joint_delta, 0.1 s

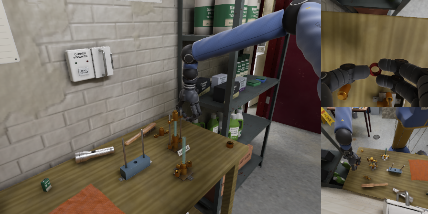R joints -21 111 1 93 -65 16 -62, 601 -812 931, 4 -2 -100, -96 28 -4, 11, tips 0 -19 159, 15 16 160, -15 14 160. Torso joints 653. Base. Camera 250 100 1415, 46 -80 -39, -87 -48 -3

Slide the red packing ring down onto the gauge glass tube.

R574503465550468500524489t500503499i500495497m500498499 T499 B500500500
